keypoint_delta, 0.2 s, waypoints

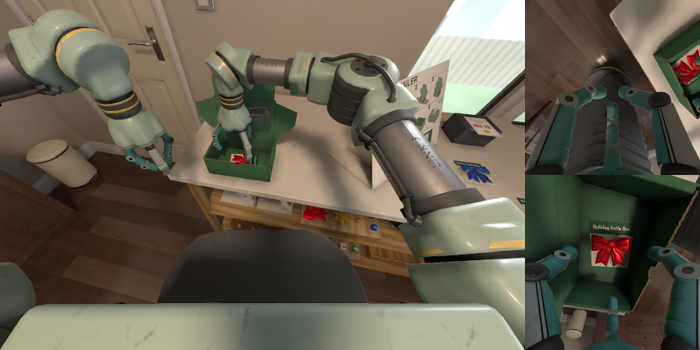R -79 397 434, 0 100 0, -47 0 -88, 110, tips 0 -63 146, 55 31 146, -54 31 147. L -249 328 288, 0 100 0, 34 0 94, 21, tips 0 19 147, 16 -9 146, -16 -9 146. Base. Head 0 52. Camera 488, 0 79 62, 100 0 0

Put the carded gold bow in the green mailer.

R542450482489501509510501489i500500501m500500500 L500500500499500496502500504t500500500i500500500m500500500 B500500500 E500500
